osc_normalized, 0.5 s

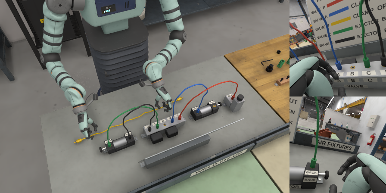R 516 -273 66, 40 36 -84, 85 -50 19, 14, tips 14 21 91, 14 59 92, 6 36 62. L 510 58 63, 34 -31 -89, -82 -57 -11, 11, tips 14 -23 91, 14 -56 91, 5 -37 62. Base. Camera 1046 -221 969, -57 20 -80, 37 93 -2

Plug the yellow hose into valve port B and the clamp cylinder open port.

[-0.153, -0.131, 0.053, -0.507, 0.193, 0.194, 0.64, 0.000, 0.000, 0.000, 0.000, 0.000, 0.000, -0.006, -0.004, 0.008, -0.198, 0.196, 0.058, 0.458, 0.195, -0.200, 0.74, 0.000, 0.000, 0.000, 0.000, 0.000, 0.000, 0.000, 0.000, 0.000, 0.000, 0.000, 0.000]
